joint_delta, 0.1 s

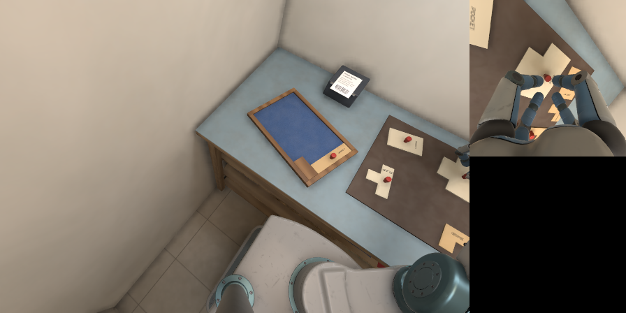R joints 52 -51 37 91 24 36 85, 647 -249 87, 21 -32 -92, -23 -93 28, 30, tips 0 -25 157, 25 0 158, 0 25 157, -25 0 158. Torso joints 576. Base. Camera -10 199 727, 35 25 -90, 58 -81 0

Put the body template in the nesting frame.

R487545544448479525514501i500500500m500501500r500500500 B500500500
